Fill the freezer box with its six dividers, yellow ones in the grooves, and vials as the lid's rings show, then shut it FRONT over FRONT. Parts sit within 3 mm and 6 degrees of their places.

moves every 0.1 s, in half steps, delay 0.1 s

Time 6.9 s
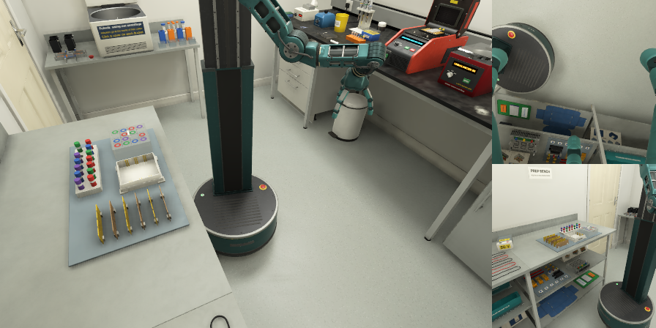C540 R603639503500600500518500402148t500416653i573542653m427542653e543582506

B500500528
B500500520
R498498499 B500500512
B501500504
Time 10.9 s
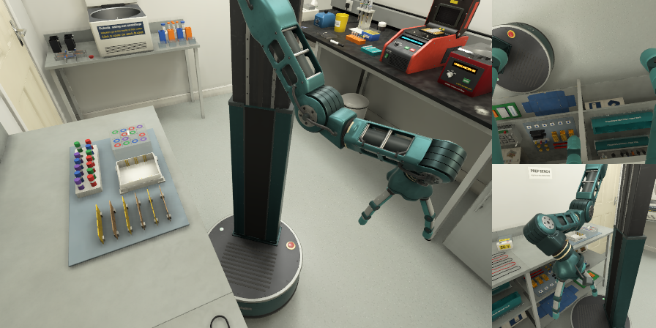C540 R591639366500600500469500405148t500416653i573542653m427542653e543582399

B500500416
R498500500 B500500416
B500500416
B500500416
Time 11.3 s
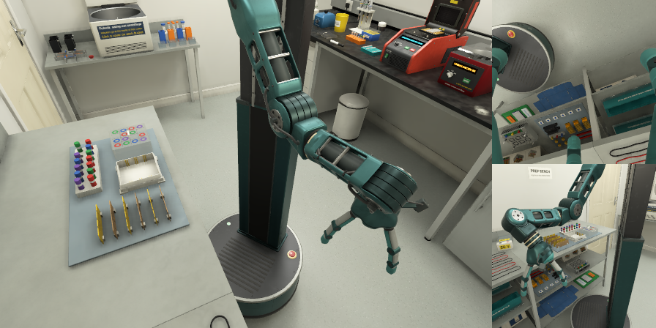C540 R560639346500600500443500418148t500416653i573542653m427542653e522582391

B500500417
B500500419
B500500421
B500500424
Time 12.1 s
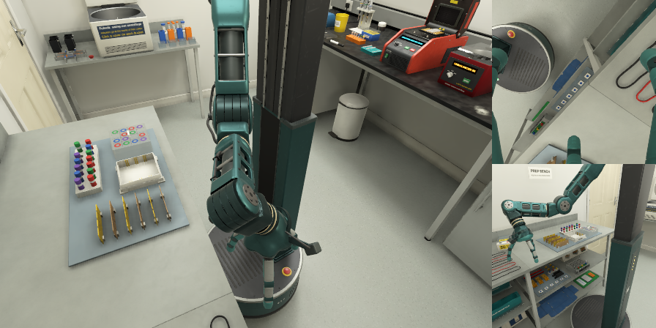C540 R507639335500600500413500450148t500416653i573542653m427542653e493582392

R501500499 B500500444
B500500449
B500500455
B500500461
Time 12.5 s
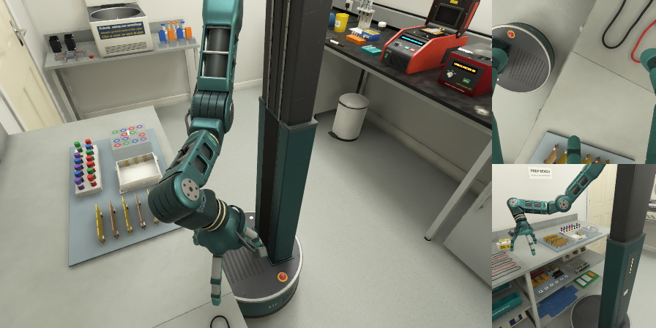C540 R486639337500600500406500465148t500416653i573542653m427542653e482582395

R502500501 B500500467
B500500474
B500500480
B500500487
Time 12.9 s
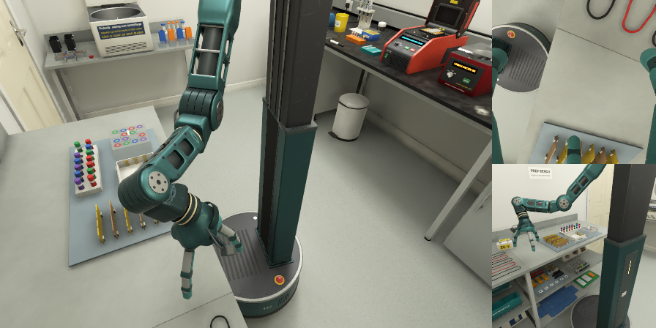C540 R474639340500600500403500475148t500416653i573542653m427542653e474582399

R503500499 B500500493
hold
hold
hold
R497500493497498501500t500506500i495497500m505497500
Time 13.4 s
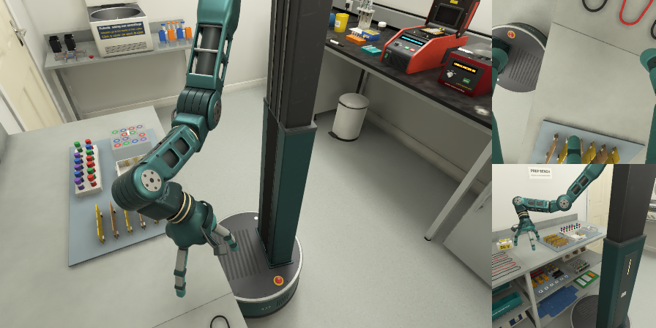C540 R473639340500600500403500476148t500416653i573542653m427542653e474582399

R494502487492494502500t500512500i490494500m510494500
R484504483481484505500t500511500i490494500m510494500
R474506484470474507500t500509500i491495500m509495500
R462508486460462516500t500506500i491495500m509495500
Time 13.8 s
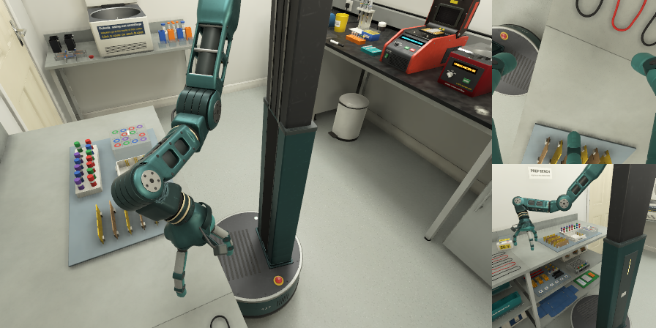C540 R471640337498599490406495468128t500428653i562536653m438536653e473583402

R450510490457452525500t500505500i491495500m509495500
R439510496465446530500t500505500i491495500m509495500
R430510500476446535500t500507500i491495500m509495500
R425508504490446536500t500508500i490494500m510494500
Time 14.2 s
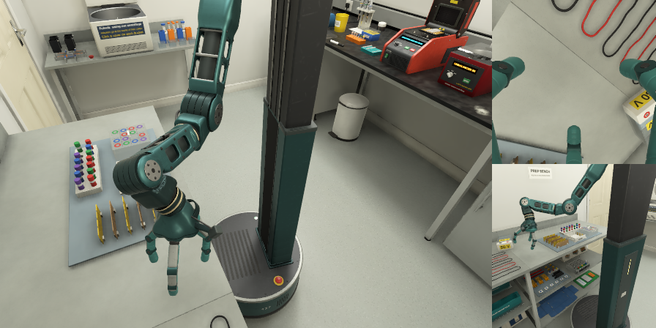C540 R460642335491592463422470445109t500434653i553531653m447531653e473588408

R424506510503448537500t500508500i490494500m510494500
R423502514510448537500t500508500i490494500m510494500
R425500520514450534500t500508500i490494500m510494500
R428498526516450531500t500508500i489494500m511494500
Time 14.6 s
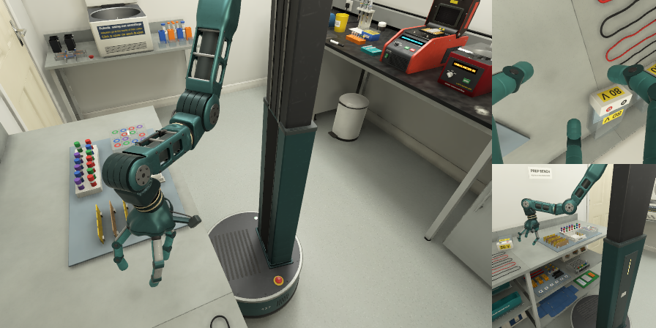C540 R441643337482588457466453418081t500445653i540523653m460523653e470588408

R429500532519450530500t500509500i489494500m511494500
R432500536524448526500t500512500i489493500m511493500
R434498539529448522500t500512500i489493500m511493500
R436498543535446516500t500513499i488493499m512493499
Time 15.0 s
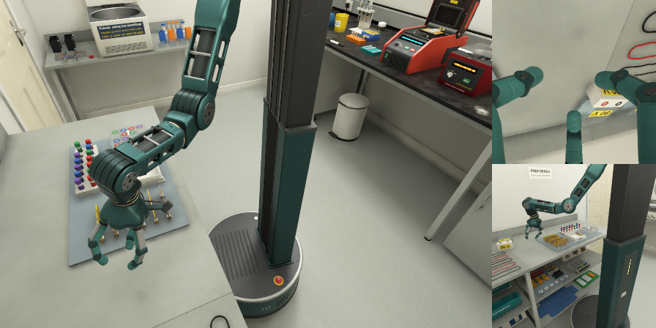C540 R427643343480590462505462408057t500456653i529517653m471517653e468587409

R438500544535444512500t500513499i489494499m511494499
R440500548534444506500t500513500i495497500m505497500
R444500553534444502500t500512500i496498500m504498500
R445498556532444498500t500511500
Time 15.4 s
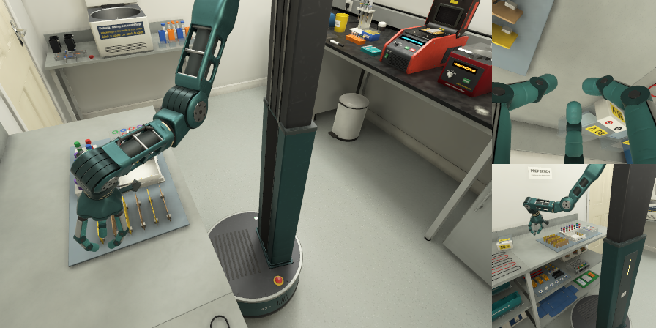C540 R414643353485596478546487412027t500472652i516510652m484510652e463585408

R447498557527444493500t500505497i490494495m510494495
R449500558522450490500t500501500i499499500m501499500
R450504559517460492500t500502499i498499499m502499499
R455508559511476493500t500510497i492495495m508495495
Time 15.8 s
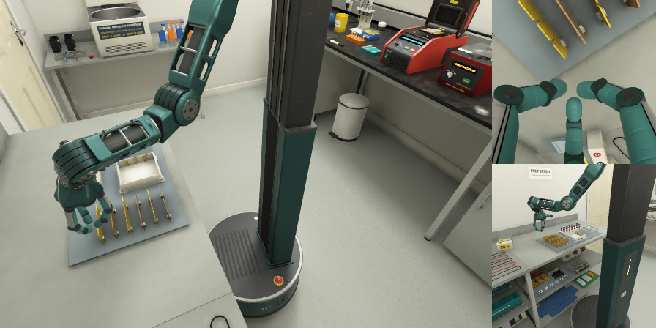C540 R402643366495600494577500436012t500481651i510506650m490506650e458585412

R460514558508490495500t500500501i502501501m498501501
R466520552504502498500t500499501i500500501m500500501
R472526546501508498500t500502499i496498498m504498498
R479524534500508500500t500500501i504502502m496502502
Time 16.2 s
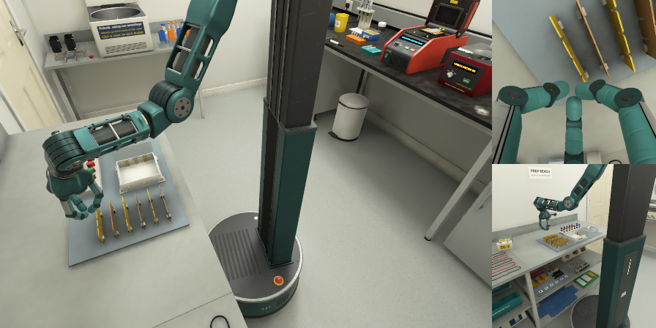C540 R392646380500600500583500444010t500484651i510506651m490506651e452586418

R487520525500506500500
R493512515500504500500
R499506506
hold
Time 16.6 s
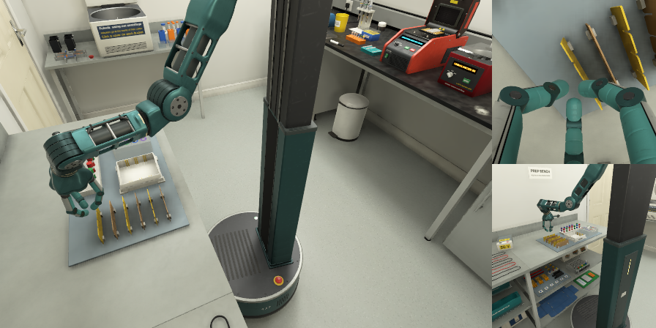C540 R390650385501600500580499441015t500484652i513508652m487508652e452587420

R500500500
hold
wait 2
R510506492
R518516485
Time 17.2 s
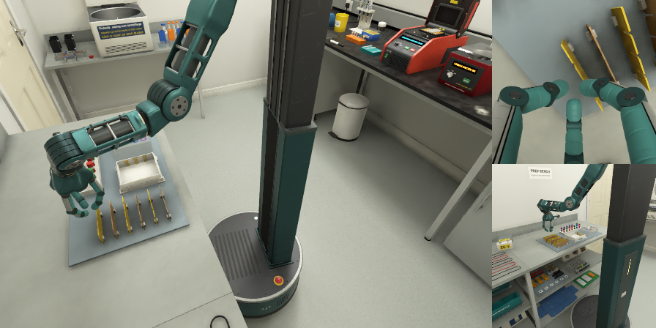C540 R390651385500600500580500441015t500484652i514508652m486508652e452587419

R519532488502498501500
R511544493
R504538498
R500524500
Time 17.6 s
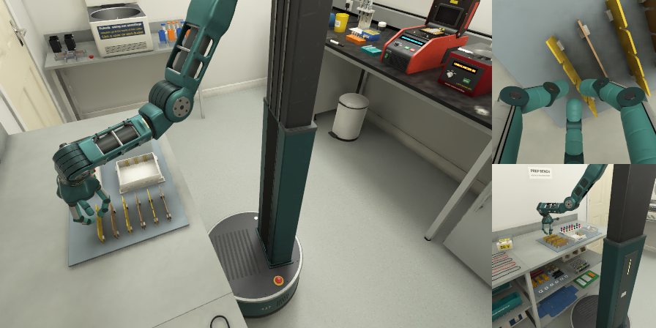C540 R393657383500600501581500441015t500484652i514508652m486508652e453586418

hold
R500504500
R500500500
hold
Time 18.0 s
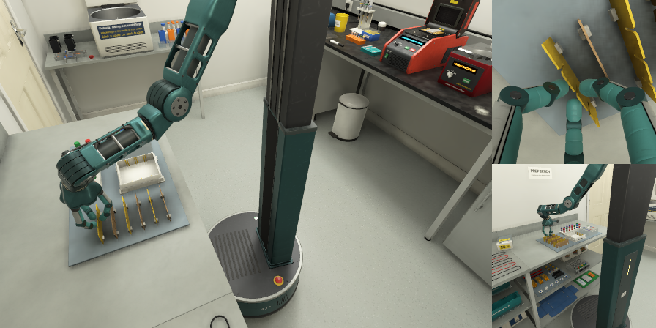C540 R393660382500600501581500441015t500484652i514508652m486508653e452586417

Rt500503500i498499500m502499500
Rt500505500i496497500m504497500
R498502499t500505500
Rt500505500i495497500m505497500
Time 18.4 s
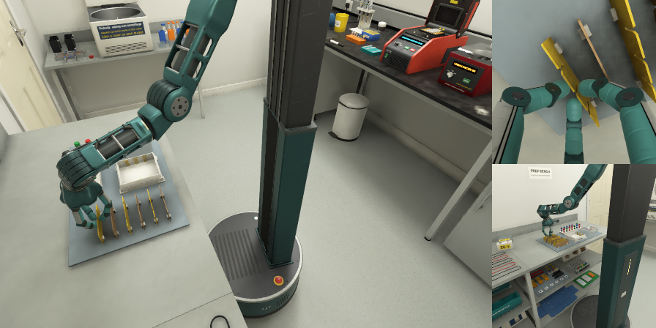C540 R393660382500600501581500441011t500487652i512507653m488507653e452586417

R500500500t500505500i495497500m505497500
Rt500501500i499500500m505497500
Rt500502499i497498498m502499499
Rt500506496i490494494m507496495
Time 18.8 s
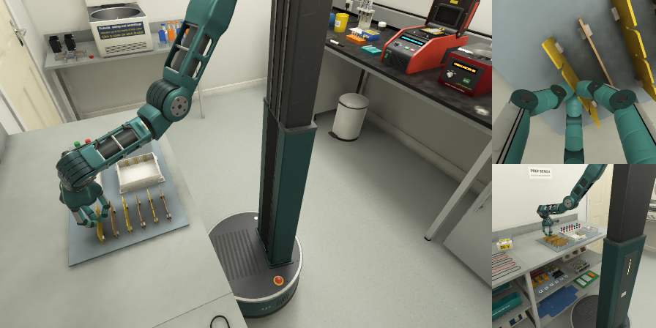C540 R393660382500600500581500441004t500490653i510506654m492504654e452585417

Rt500511494i484491490m513493491
Rt500513492i482489488m516491488
R500498500t500512493
R500486500m515491490
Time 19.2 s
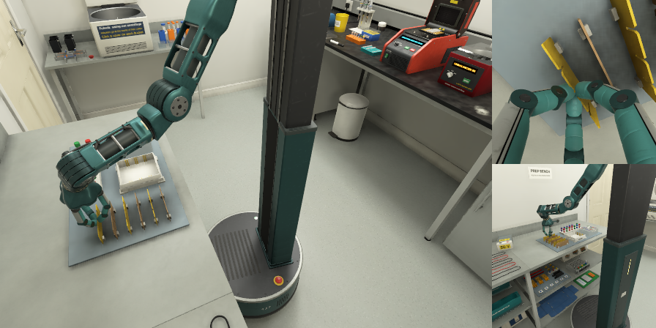C540 R393660382500600501581500441000t500493651i509505652m494504651e452586417

R500470500t500511494
R500446500
R499432502
R501446510498500499500
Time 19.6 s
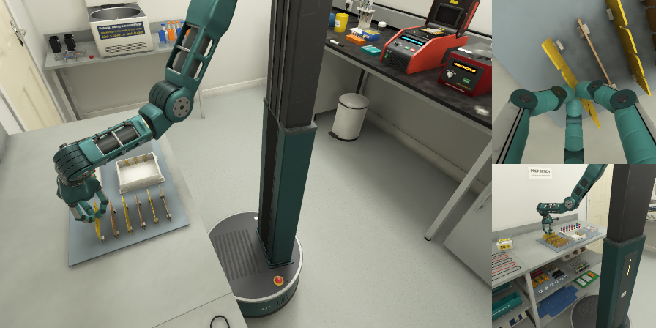C540 R393654382500600501581500441000t500493651i509505652m494504652e453587418

R503470525
R505488557498500499500
R507498589498500496500
R509502608498500496500
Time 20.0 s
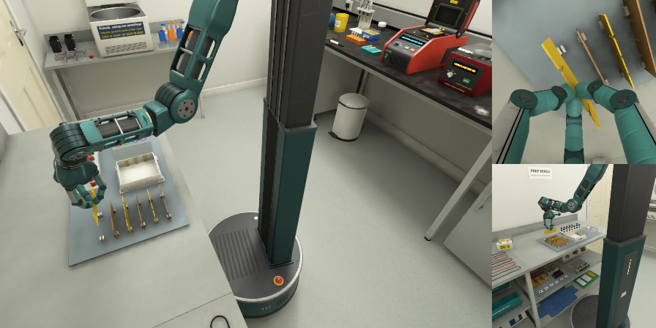C540 R394646389500600499581499441000t500493651i509505652m494504652e456591424

R511500617498500496500
R512500619498500496500
R511500617498500496500
R510500614498500496500
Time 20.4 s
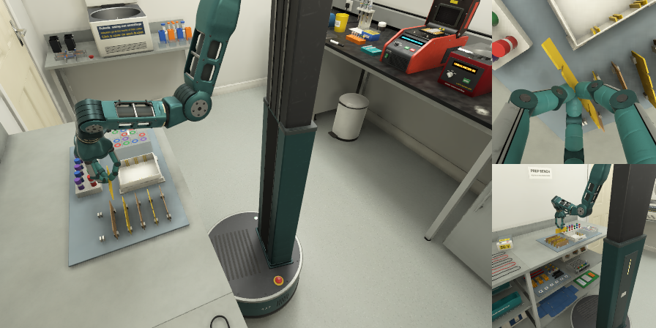C540 R396646414503600497581495441000t500493651i509505652m494504652e464598439

R509502604
R506508574498500499500
R503512542
R501516517
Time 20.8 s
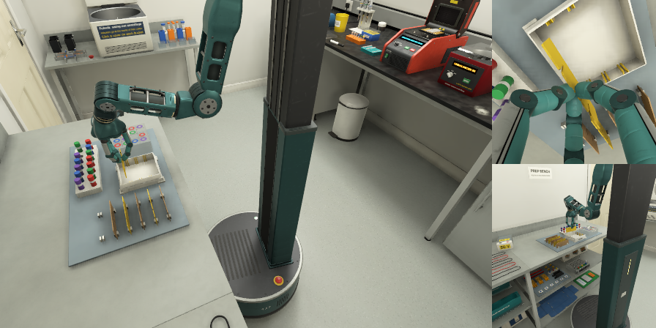C540 R398646435505600494581493441000t500493651i509505652m494504652e470602449

R501518503
R501512498
hold
hold
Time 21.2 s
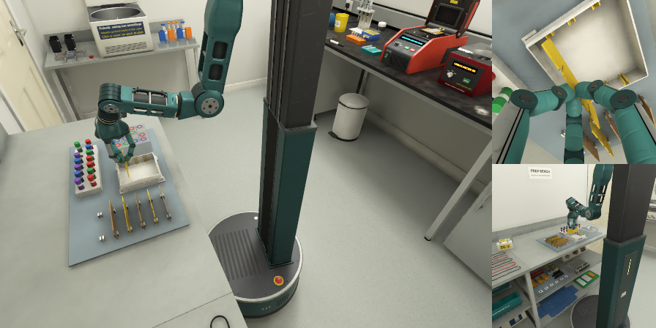C540 R398650437505600494581493441000t500493651i509505652m494504652e472602449

hold
R498502499502500497500
R497506501503498495500
R497512501
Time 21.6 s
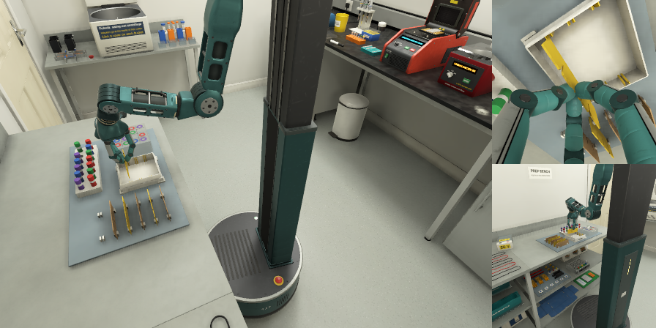C540 R398650437507600495581492442000t500493651i509505652m494504652e471602449

R500512500
R501510503
R500506504
R499508502502500501500
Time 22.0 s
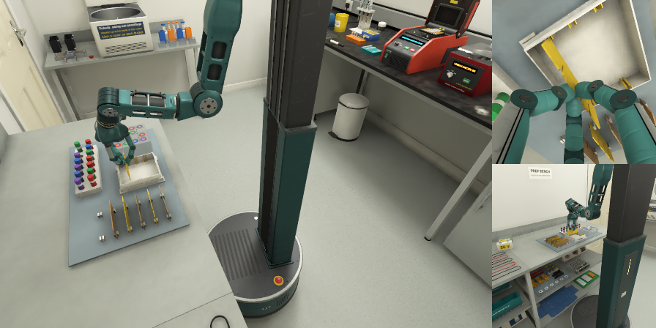C540 R398652438507600496581492442000t500493651i509505652m494504652e471602449

R499510497503500502500
R502516497506500501500
R503520495508500502500
R502522497507500504500
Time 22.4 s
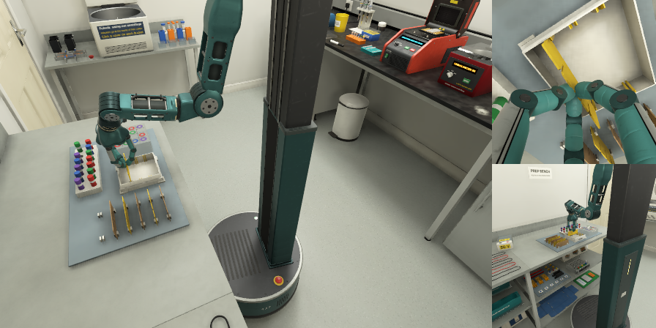C540 R398656437506600500581495442000t500493651i509505652m494504652e471602449

R502522497505500503500
R501518498
R500512500
hold
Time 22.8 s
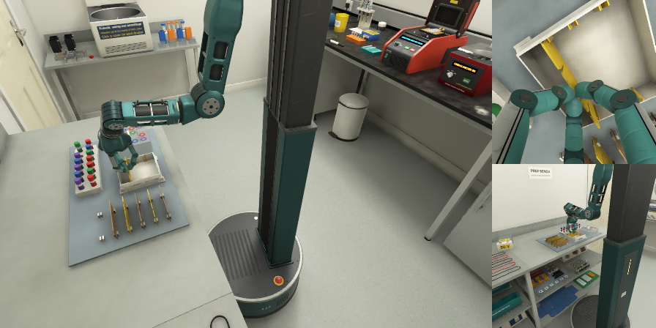C540 R398659437505600503581498442000t500493651i509505652m494504652e472602448

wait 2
Rt500506497i491495495m508496495
R500498500t500501500i499500500m501500500
Rt500499500i501500500m499500500
Rt500498500i501501500m499501500
